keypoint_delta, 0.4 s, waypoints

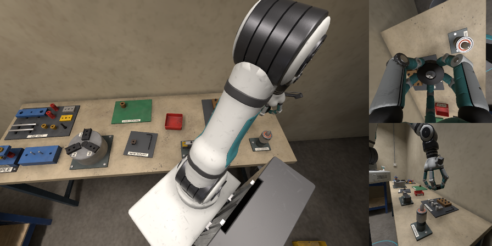R 388 624 524, 12 97 20, -91 19 -38, 52, tips 0 -34 146, 33 -10 146, 20 28 146, -20 27 146, -32 -10 146. Camera 842, 0 82 57, 100 0 0

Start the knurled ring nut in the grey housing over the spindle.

R548525431460521443482494461t500519491i473507487m483476486r516476486l527510486
